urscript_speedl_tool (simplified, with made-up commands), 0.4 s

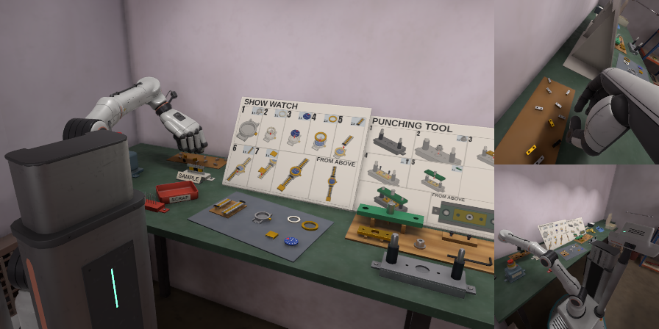R -215 489 1404, 9 98 15, 87 -1 -49, 1, tips 25 50 154, 26 83 157, 9 62 106, -14 57 94, -30 55 85. Base. Camera 539, 0 35 93, 100 0 0

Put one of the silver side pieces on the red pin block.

speedl(in_tool([0.013, 0.004, 0.061, 0.00, 0.00, 0.18]), a=5)
rq_move(253)
set_thumb([0.000, 0.000, 0.000])
set_index([0.000, 0.000, 0.000])
set_middle([0.000, 0.000, 0.000])
set_ring([0.000, 0.000, 0.000])
set_little([0.000, 0.000, 0.000])
set_base([0.000, 0.000, 0.000])
